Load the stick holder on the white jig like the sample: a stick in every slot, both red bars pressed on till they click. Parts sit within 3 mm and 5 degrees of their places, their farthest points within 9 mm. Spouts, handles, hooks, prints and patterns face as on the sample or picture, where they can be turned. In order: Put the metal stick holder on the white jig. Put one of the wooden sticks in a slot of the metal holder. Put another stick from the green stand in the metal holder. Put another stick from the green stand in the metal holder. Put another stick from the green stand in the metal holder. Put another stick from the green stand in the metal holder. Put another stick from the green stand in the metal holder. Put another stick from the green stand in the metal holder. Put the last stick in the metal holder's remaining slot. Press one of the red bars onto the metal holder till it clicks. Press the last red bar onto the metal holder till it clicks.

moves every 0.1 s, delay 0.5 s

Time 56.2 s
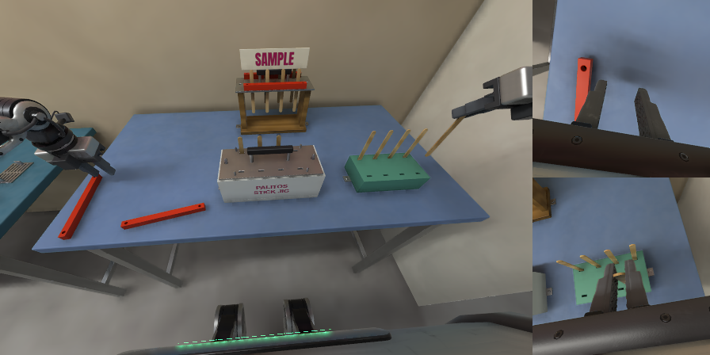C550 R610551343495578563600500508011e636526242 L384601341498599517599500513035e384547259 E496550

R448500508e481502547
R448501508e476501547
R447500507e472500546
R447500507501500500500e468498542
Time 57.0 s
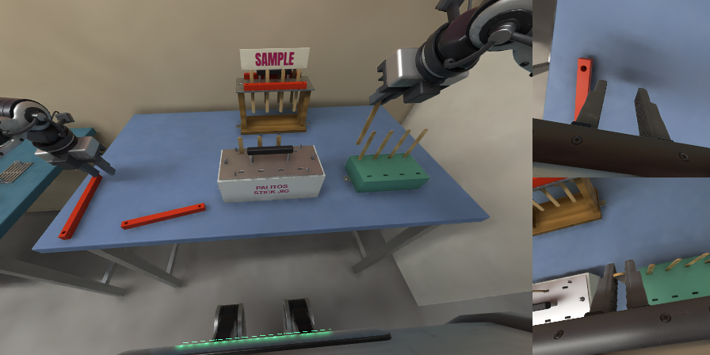C550 R564548349495577563600500508011e625529278 L384601341498599517599500513035e384547259 E496550

R468513498
R485516499
R496512500
R499506499
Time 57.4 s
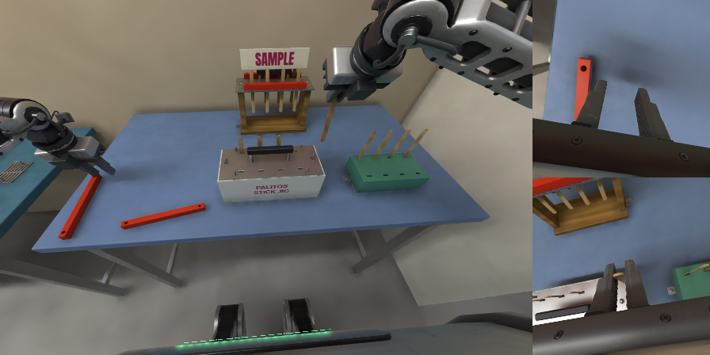C550 R541548352495577564600500507011e609527296 L384601341498599517599500513035e384547259 E496550

hold
hold
hold
R501503500
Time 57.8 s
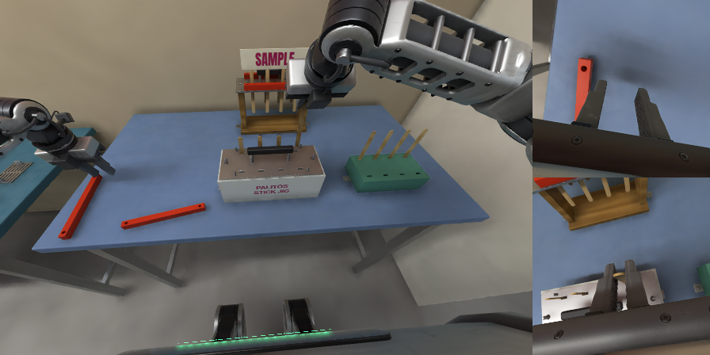C550 R527553352496577564600500507011e598529304 L384601341498599517599500513035e384547259 E496550

R500507500
R500510500
R500513500
R500523500
R500533500
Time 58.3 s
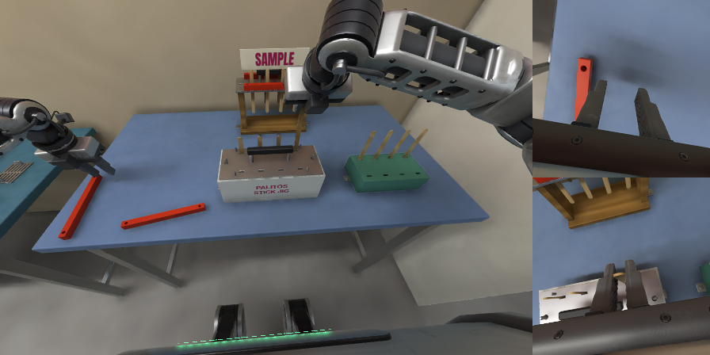C550 R527555352495577564600500507011e598530304 L384601341498599517599500513035e384547259 E496550

R500538500
R500536500
R500527500
R501518500500501500500
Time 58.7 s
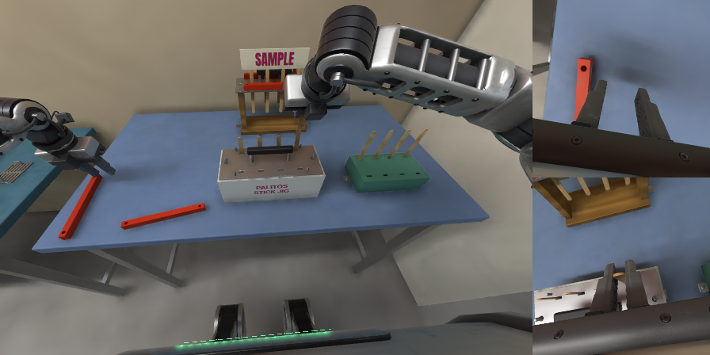C550 R527559352495577564600500507011e599532303 L384601341498599517599500513035e384547259 E496550

R501509500
hold
hold
R500500500500500500517
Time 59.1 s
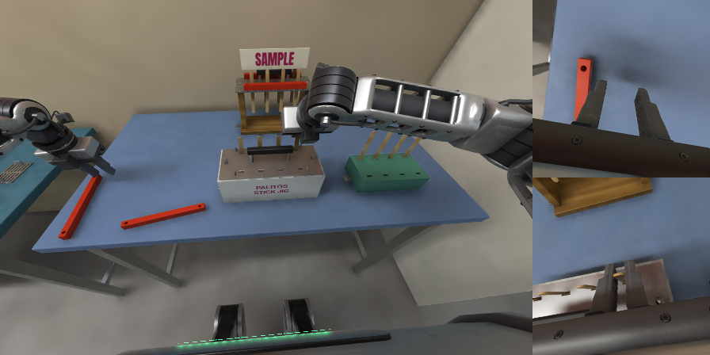C550 R526574352495577564600500508011e600540302 L384601341498599517599500513035e384547259 E496550

hold
hold
hold
R500496499e502496500
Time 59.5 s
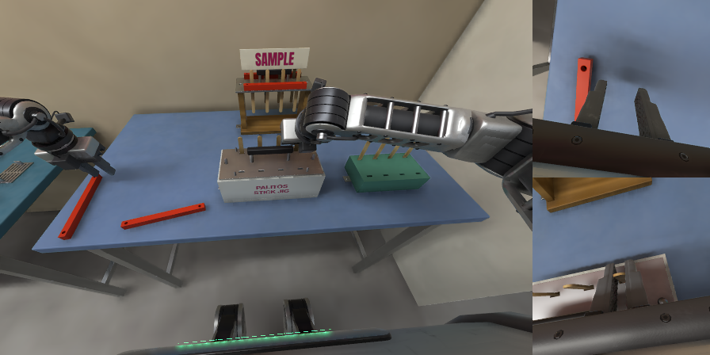C550 R527579352496577564600500507011e600542301 L384601341498599517599500513035e384547259 E496550

R500491496e501492501
R502482493
R504471489
R514468489
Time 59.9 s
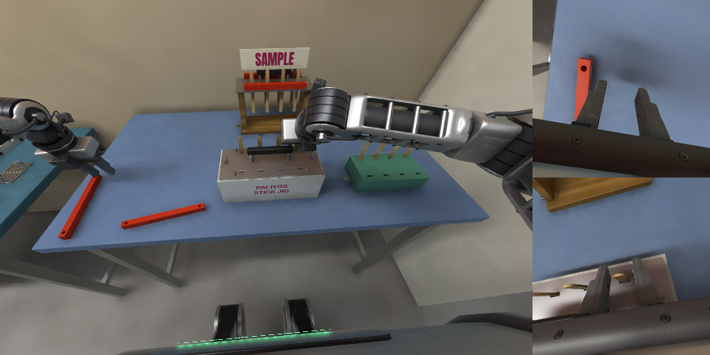C550 R527579352496577564600500507028e600542301 L384601341498599517599500513035e384547259 E496550

R529474492
R542483497499500500500
R548493501
R550500503499500500500
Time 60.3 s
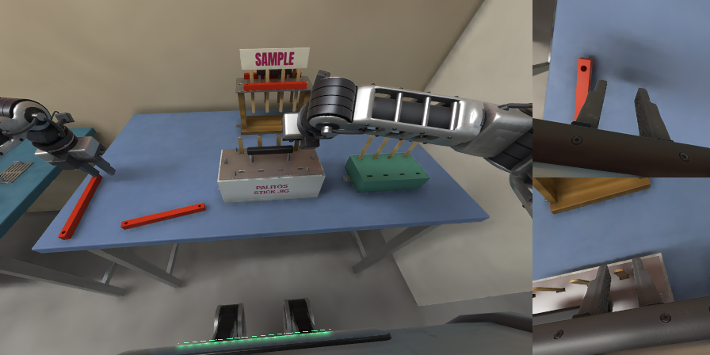C550 R527573349496576564600500507028e600539302 L384601341498599517599500513035e384547259 E496550

R550501504
R550500505499500500500
R550501504
R547505506
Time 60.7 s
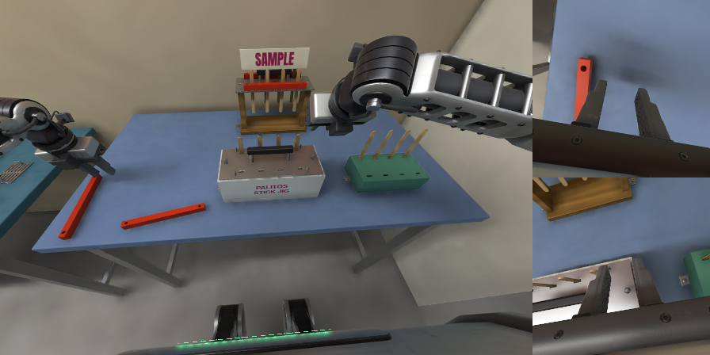C550 R541563347496577564600500507028e610534295 L384601341498599517599500513035e384547259 E496550

R542513509499500500500
R530523512
R514532514e500503499
R502531512
